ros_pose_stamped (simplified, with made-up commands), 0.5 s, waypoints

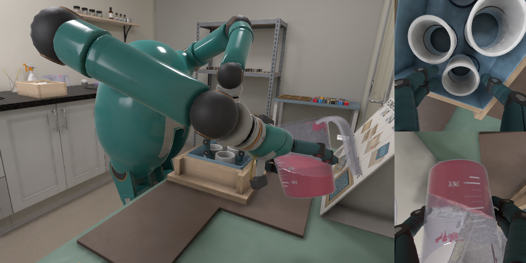R 599 -292 1024, 50 73 -47, -85 31 -42, 97, tips 0 -57 146, 12 56 147, -12 57 147. L 380 -145 938, 0 0 -100, 94 34 0, 71, tips 0 44 146, 12 -43 146, -12 -44 147. Base. Camera 631 -789 1214, -46 84 -28, 87 48 3
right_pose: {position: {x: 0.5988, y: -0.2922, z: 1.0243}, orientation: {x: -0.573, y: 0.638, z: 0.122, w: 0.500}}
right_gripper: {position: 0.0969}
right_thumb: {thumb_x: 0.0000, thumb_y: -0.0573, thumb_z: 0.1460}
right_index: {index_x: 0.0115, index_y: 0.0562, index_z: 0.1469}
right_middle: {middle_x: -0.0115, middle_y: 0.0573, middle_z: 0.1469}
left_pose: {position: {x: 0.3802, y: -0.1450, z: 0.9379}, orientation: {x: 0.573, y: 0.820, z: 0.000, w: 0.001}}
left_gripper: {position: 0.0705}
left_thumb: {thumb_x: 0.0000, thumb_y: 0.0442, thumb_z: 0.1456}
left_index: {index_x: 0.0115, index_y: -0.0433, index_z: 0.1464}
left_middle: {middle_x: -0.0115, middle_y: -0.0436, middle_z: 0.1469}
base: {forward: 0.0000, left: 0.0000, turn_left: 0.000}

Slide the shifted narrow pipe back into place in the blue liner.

right_pose: {position: {x: 0.5984, y: -0.2922, z: 1.0254}, orientation: {x: -0.574, y: 0.637, z: 0.121, w: 0.500}}
right_gripper: {position: 0.0824}
right_thumb: {thumb_x: 0.0000, thumb_y: -0.0213, thumb_z: 0.1435}
right_index: {index_x: 0.0115, index_y: 0.0240, index_z: 0.1449}
right_middle: {middle_x: -0.0115, middle_y: 0.0246, middle_z: 0.1450}
left_pose: {position: {x: 0.3799, y: -0.1449, z: 0.9383}, orientation: {x: 0.573, y: 0.820, z: 0.000, w: 0.001}}
left_gripper: {position: 0.0585}
left_thumb: {thumb_x: 0.0000, thumb_y: 0.0362, thumb_z: 0.1456}
left_index: {index_x: 0.0115, index_y: -0.0367, index_z: 0.1465}
left_middle: {middle_x: -0.0115, middle_y: -0.0365, middle_z: 0.1464}
